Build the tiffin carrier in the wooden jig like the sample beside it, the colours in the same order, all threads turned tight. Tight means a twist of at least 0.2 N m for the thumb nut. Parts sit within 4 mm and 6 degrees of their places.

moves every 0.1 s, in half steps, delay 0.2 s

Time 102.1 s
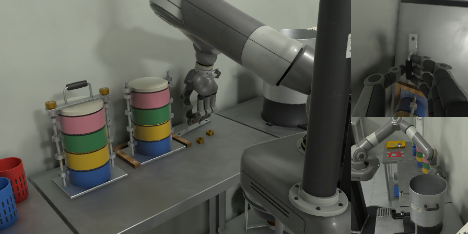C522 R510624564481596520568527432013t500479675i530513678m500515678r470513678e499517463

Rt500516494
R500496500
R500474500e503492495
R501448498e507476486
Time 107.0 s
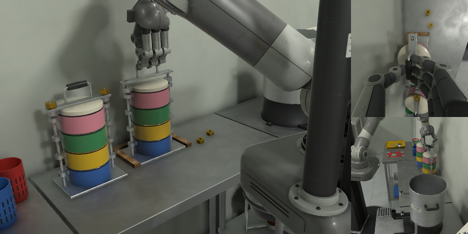C522 R475563525488598518557522421012t500480675i530512677m500514677r470512677e499503415

R501514498
hold
hold
hold
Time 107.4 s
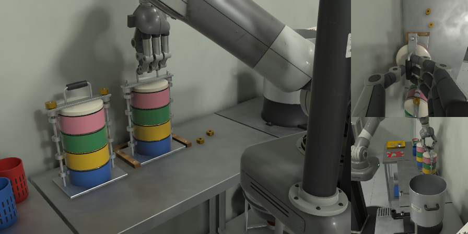C522 R475567525488598518556522420012t500480675i530512677m500514677r470512677e498505415

R500502500t500517494i500489496m500490497r500491497
Rt500506498i500496499m500497499r500497499
Rt500499500i500501500m500501500r500501500
R499500502t500498500i500502500m500502500r500502500
R500498500t500497500i500503500m500503500r500503500
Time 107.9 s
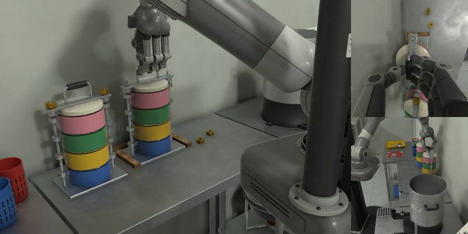C522 R475567525487598518556522420012t500479675i530512678m500515678r470513678e498505415

R501494498t500496500i500504500m500504500r500504500
R504480497t500487500i500516500m500513500r500517500
R506464494t500490500r500515500
R511450483t500494500
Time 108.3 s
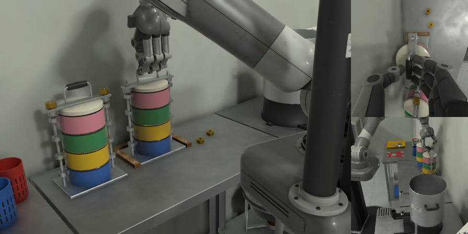C522 R475566525488598518556522420019t500476675i530516678m500518678r470516678e498505414

R518444475m500504500
R514462482i500502500
R505488496498500499500
hold
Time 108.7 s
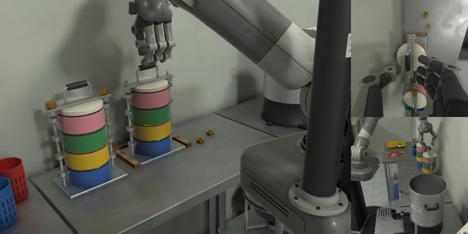C522 R477558522487597518557522421039t500467675i530530678m500529678r470530678e502500412

hold
Ri500501500r500501500
Rt500491504i500513503m500509503r500514503
Rt500473506i500540504m500528505r500543503
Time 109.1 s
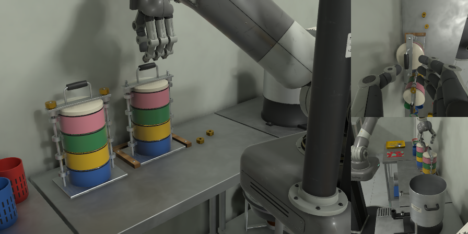C522 R478555521488598518557522420040t500467675i530531678m500531678r470531678e503499412

Rt500453504i500570492m500547503r500567494
Rt500450497i500573479m500546497r500567482
Rt500467495i500552476m500532495r500550477
Rt500482495i500523486r500524486
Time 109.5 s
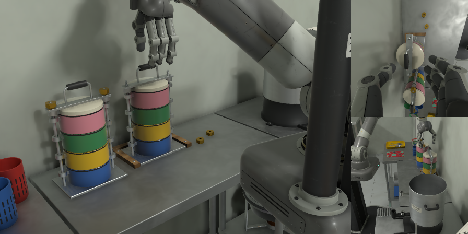C522 R478555521488598518557522420092t500443682i530571682m500558683r470572682e503499412

Rt500490496i500510492r500514490
Rt500495498m500502499
R504500502t500502499i500503497m500497500
R515506510t500511500m500489500
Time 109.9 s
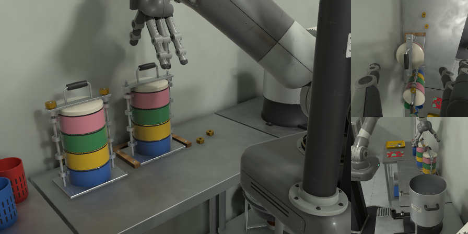C522 R478555521488598518557522420152t500411678i530621660m500589679r470620661e503499412

R533514520m500489500
R553536532t500510499m500490499
R567556540500498500500t500508499m500490499e502496530
R568568543499494497500t500507499m500490499e501494537
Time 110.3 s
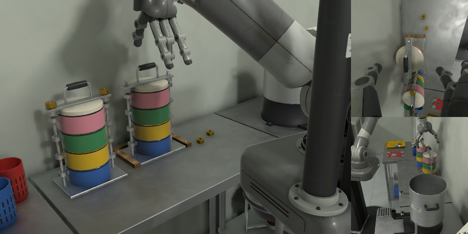C522 R481556523488598518557521420139t500417677i530624657m500580679r470625657e503499413

R566572542498486495500t500506500m500489500
R563576540497468489500t500507500m500488500
R561578539494450486500t500507500m500487500
R561578539492442485500t500508500m500488500
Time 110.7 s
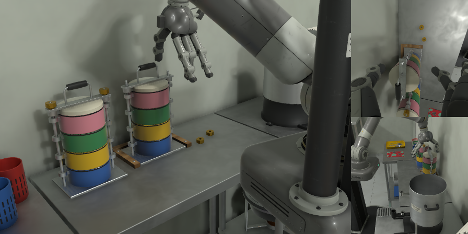C522 R496571532489598516562520424118t500426676i530625657m500567678r470625657e503497423

R559578538492442485500t500508499m500488500
R557578537491442486500t500509499m500488500
R555580538490446488500t500509500m500488500
R550586533493464492500t500510500m500488500
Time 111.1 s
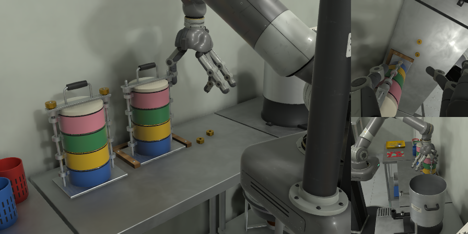C522 R510589541495600506589507455095t500434676i530625657m500552678r470625657e507496441

R542592527497482496500t500510500m500488500
R529592518t500510500m500490500
R519588510502500501500t500512500m500495500e481544535
R509572505t500512500m500497500
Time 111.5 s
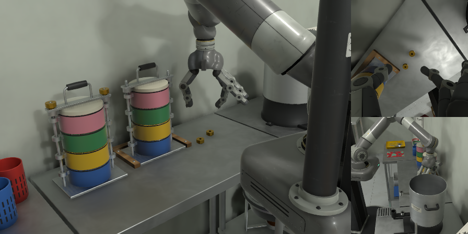C522 R521608548500600499599499484069t500445676i530625657m500537678r470625657e508501458

R504550502t500512500
R501526498t500512500
Rt500502500i500499501m500494499r500499501
Rt500509498i500495505m500482495r500497503
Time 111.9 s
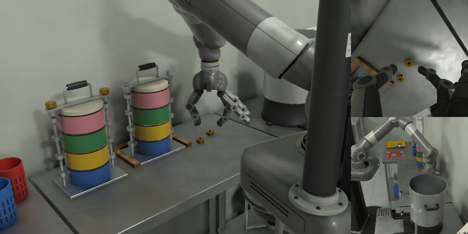C522 R523624549500600499599500484051t500458676i530625657m500532678r470625657e505509464

Rt500502500i500500501m500498500r500499500
R499502502t500509498i500495504m500493498r500497502
R496518503t500504501i500502498m500501503r500502498
R495532504m500499502
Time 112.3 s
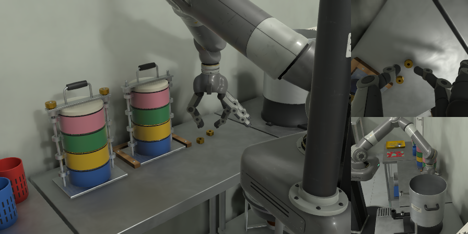C522 R523625549500600500599500484032t500466675i530623659m500521676r470622659e504510464

R497530505t500503501m500499502
R499520502t500504500m500496500
Rt500505500m500500499
Rt500505500m500501500
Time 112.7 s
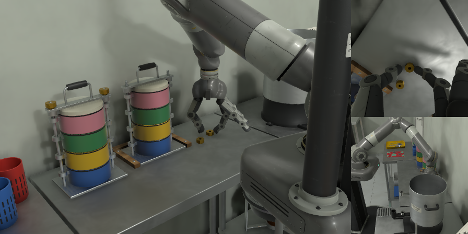C522 R523631550500600500599500484029t500470676i530621660m500522678r470624657e503513466

Rt500501500m500498500
Rt500504498i500501499m500490497r500497503
Rt500508497i500497503m500483494r500493506
Rt500511496i500493506m500481493r500493506
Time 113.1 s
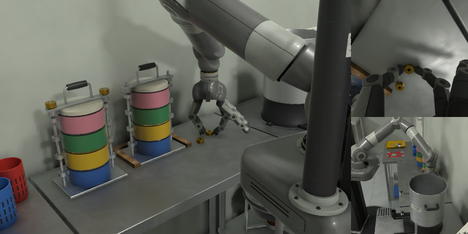C522 R523632550500600500599500484024t500474676i530622659m500521678r470624657e503513466

Rt500511496i500491507m500483493r500492506
Rt500512496i500492506m500483493r500492506
Ri500494505r500492506
Ri500495503r500492505
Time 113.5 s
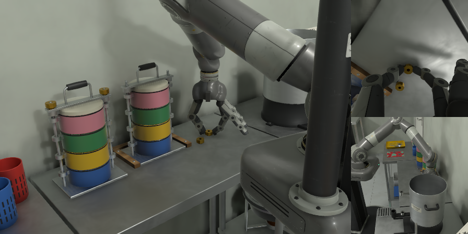C522 R523632550500600500599500484020t500474675i530616665m500517677r470617663e503513466

Rr500492505
R500496500r500492505
R500476500r500492504
R500450500
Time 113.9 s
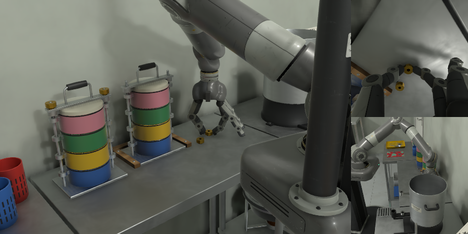C522 R523632550500600500599500484020t500474675i530605672m500517677r470607670e503513466

R498418499
R496396498r500495502
R491384495
R485382494498502499500e521458461
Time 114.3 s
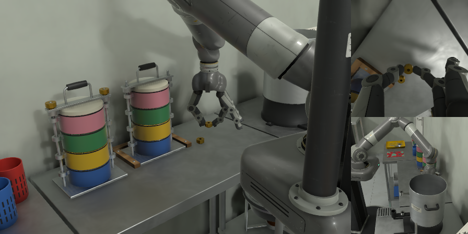C522 R522621550500600500599500484020t500474675i530602674m500517677r470599674e505508463

R475384491e516464461
R465390486498502499500
R452396479
R440402473
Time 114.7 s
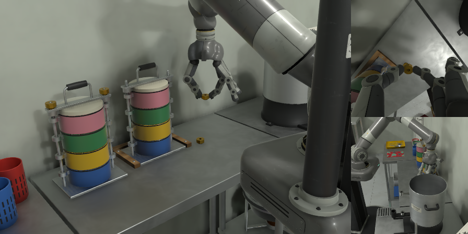C522 R519595548500600500598500483020t500474675i530602674m500517677r470595676e510497454

R428410469
R423420466
R424438464
R428458464
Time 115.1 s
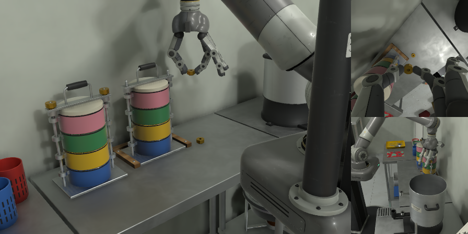C522 R506573543500600500598500482020t500474675i530602674m500517677r470595676e513491445

R444486477
R463506492
R482510500
hold
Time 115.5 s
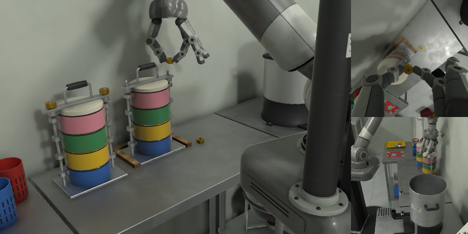C522 R491564536501600500598499482020t500474675i530602674m500517677r470595676e512490439

R500500500
hold
hold
R502502501
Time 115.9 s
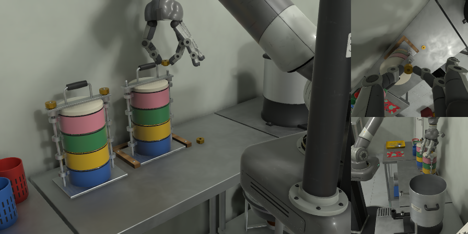C522 R489565536500600500598499482020t500474675i530602674m500517677r470595676e511491440

R503506504
R504508505
R504508505
R503508504
R503508504
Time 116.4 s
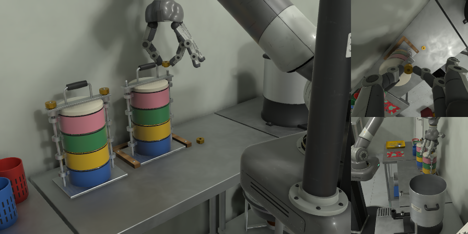C522 R489566536501600500598499482020t500474675i530602674m500517677r470595676e511492440

R503508504
R503508504
R501508503
R500510500
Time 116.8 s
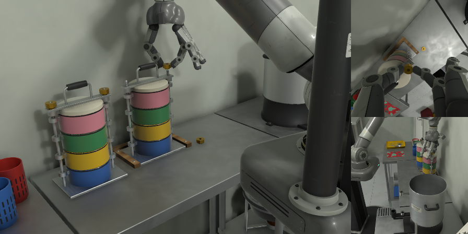C522 R490568537500600500598500482020t500474675i530602674m500517677r470595676e510492441

R500510500
R500510500
R500510500
R500510500
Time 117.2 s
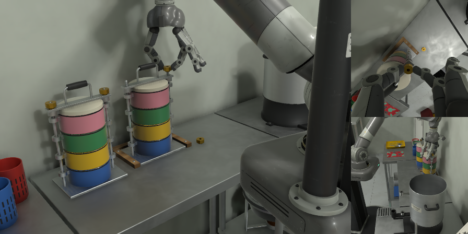C522 R490570538500600500598500482020t500474675i530602674m500517677r470595676e510493441

R500506500
hold
hold
R501502498500550500500e473526490
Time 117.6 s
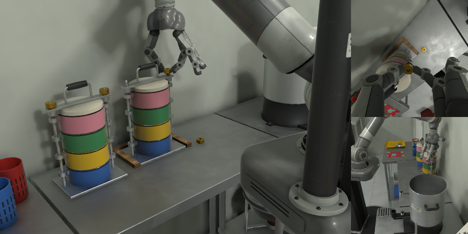C522 R490572538500600500598500482020t500475675i530602674m500518677r470595676e509493441

R499502497500600500500
R497502496500614500500
R497502496500616500500
R497502496500616500500
